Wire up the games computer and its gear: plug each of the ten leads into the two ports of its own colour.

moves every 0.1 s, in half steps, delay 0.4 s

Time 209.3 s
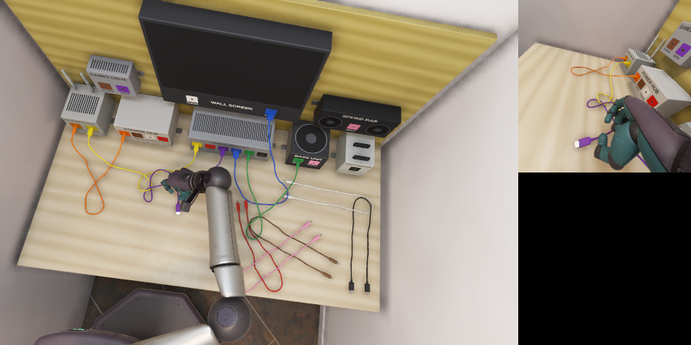C572 R458772317485596475415500552009t517529606i518565608m506543574r490540566l478539559e503709231

R496510507488450503500
R495526505488454501500
R497540503488458501500
R496546501489466498500
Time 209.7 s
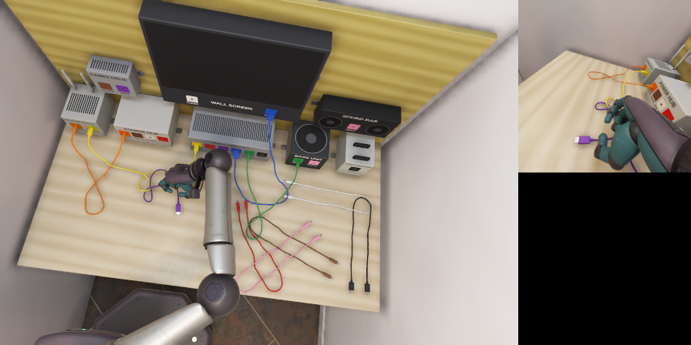C572 R458771318490593465404500527009t517529606i518565608m506543574r490540566l478539559e496712243

R498544499494474499500
R498530499
hold
hold
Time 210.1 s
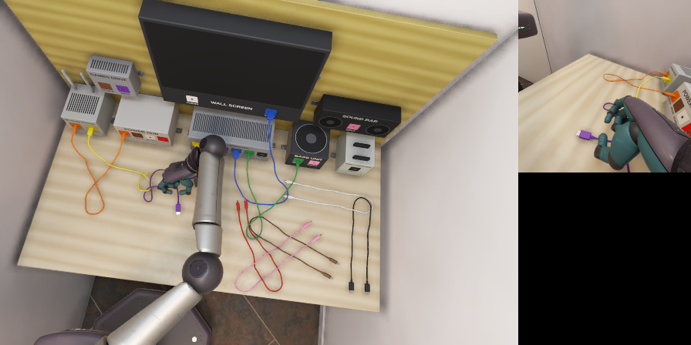C572 R458775319499591458400500501009t517529606i518565608m506543574r490540566l478539559e486716256

hold
hold
hold
hold
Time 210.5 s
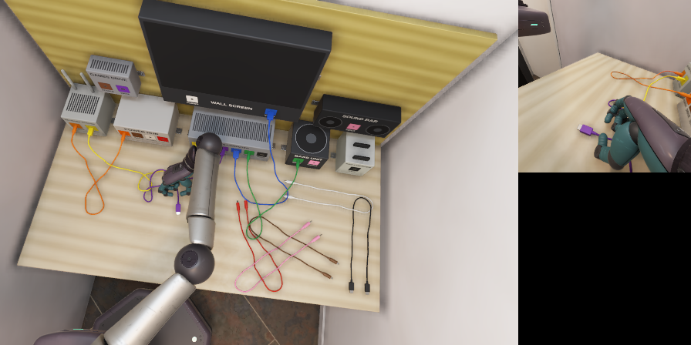C572 R458780319503590456400500493009t517529606i518565608m506543574r490540566l478539559e480720261

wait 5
R499508486
R500518473
R503528460
R504532456e537516467
R504532462
R500528473
R498524484
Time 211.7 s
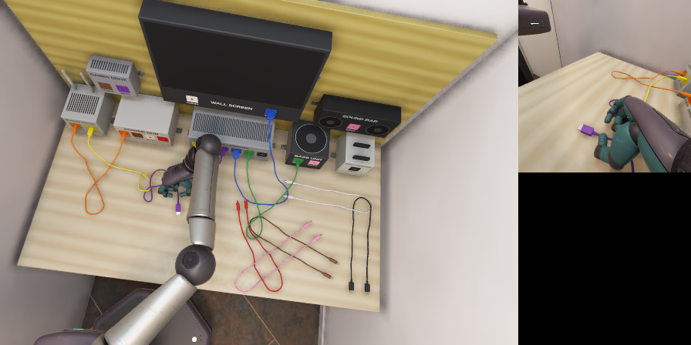C572 R458781318503590456400500493009t517529606i518565608m506543574r490540566l478539559e482720259

R500522492
R499516494
hold
R500502498
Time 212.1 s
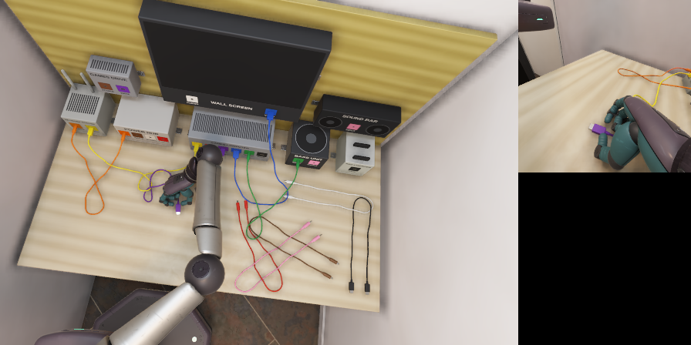C572 R458787312503590456400500493009t517529606i518565608m506543574r490540566l478539559e487722254

Rt500505500i500495500
hold
R500502498i500495500
Rt500499500i500499500
